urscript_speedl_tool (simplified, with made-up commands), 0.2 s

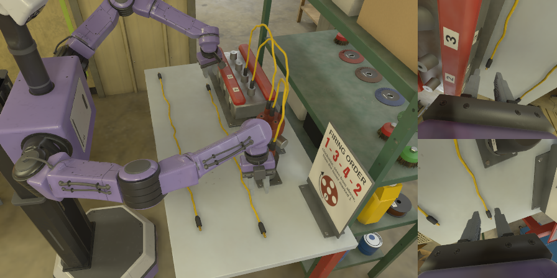R 158 826 563, 14 97 -21, 99 -13 7, 33. L 9 820 1159, 3 96 27, -91 13 -39, 33. Base. Camera 935, 0 73 68, 100 -1 0

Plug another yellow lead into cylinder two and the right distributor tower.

right: speedl(in_tool([-0.087, -0.001, 0.095, 0.16, -0.42, -0.43]), a=5)
right: rq_move(166)
left: speedl(in_tool([0.015, 0.010, 0.087, -0.20, -0.43, 0.50]), a=5)
left: rq_move(166)
set_base([0.000, 0.000, 0.00])
